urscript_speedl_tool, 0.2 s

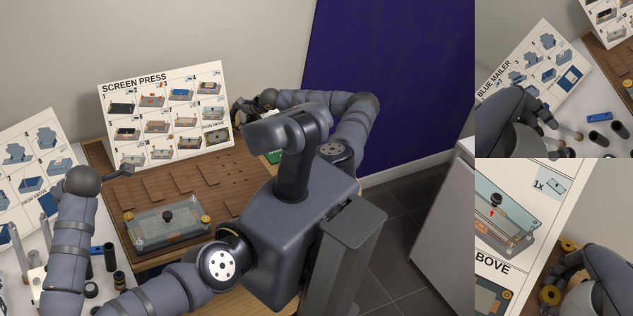R 84 1274 1517, -25 96 -12, -44 0 90, 21, tips 15 30 124, 24 64 125, 7 66 125, -10 40 61, -21 40 55. L -286 990 846, 0 100 0, 54 -1 -84, 14, tips 15 -27 124, 15 -67 125, 6 -43 74, -10 -40 66, -21 -39 60. Base. Camera 1311, 5 68 73, 100 -7 0

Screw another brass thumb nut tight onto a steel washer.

speedl(in_tool([-0.023, -0.107, -0.095, 0.13, 0.00, -0.44]), a=5) # right
rq_move(240) # right
set_thumb([0.000, 0.000, 0.000]) # right
set_index([0.000, 0.000, 0.000]) # right
set_middle([0.000, 0.000, 0.000]) # right
set_ring([0.000, -0.001, -0.012]) # right
set_little([0.000, 0.000, 0.000]) # right
speedl(in_tool([0.000, 0.000, 0.000, 0.00, 0.00, 0.00]), a=5) # left
rq_move(219) # left
set_thumb([0.000, 0.000, 0.000]) # left
set_index([0.000, 0.000, 0.000]) # left
set_middle([0.000, 0.000, 0.000]) # left
set_ring([0.000, 0.000, 0.000]) # left
set_little([0.000, 0.000, 0.000]) # left
set_base([0.000, 0.000, 0.00])
